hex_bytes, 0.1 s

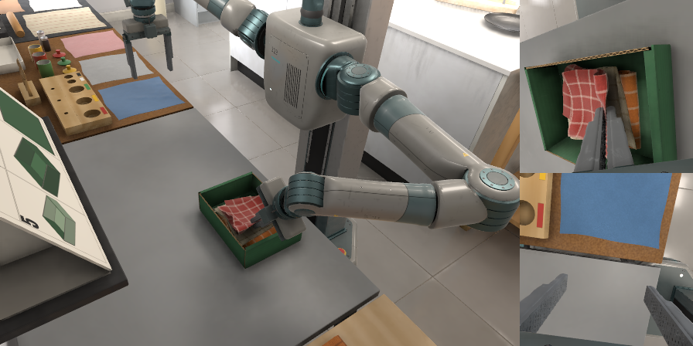R -325 586 1219, 1 100 0, 83 -1 55, 110. L 25 721 686, -33 81 48, 46 58 -67, 4. Base. Camera 1549, 3 64 77, 100 -4 0

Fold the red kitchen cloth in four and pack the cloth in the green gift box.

800800800800800800238800800800800800800F38800800800
